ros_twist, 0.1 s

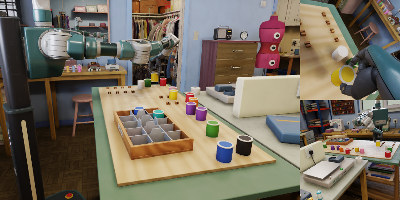R 654 -90 123, 0 0 -100, -18 98 0, 25, tips 15 18 124, 16 73 125, 6 43 68, -10 40 61, -21 40 55. Base. Camera -282 -1132 369, 63 72 -29, 76 -65 1

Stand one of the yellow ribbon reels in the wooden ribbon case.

twist: {linear: {x: -0.168, y: -0.131, z: 0.077}, angular: {x: 0.00, y: -0.02, z: 0.09}}
gripper: {position: 0.010}
thumb: {thumb_x: 0.000, thumb_y: 0.000, thumb_z: 0.000}
index: {index_x: 0.000, index_y: 0.000, index_z: 0.000}
middle: {middle_x: 0.000, middle_y: 0.000, middle_z: 0.000}
ring: {ring_x: 0.000, ring_y: 0.009, ring_z: -0.015}
little: {little_x: -0.004, little_y: 0.010, little_z: -0.012}
cmd_vel: {linear: {x: 0.000, y: 0.000}, angular: {z: 0.00}}
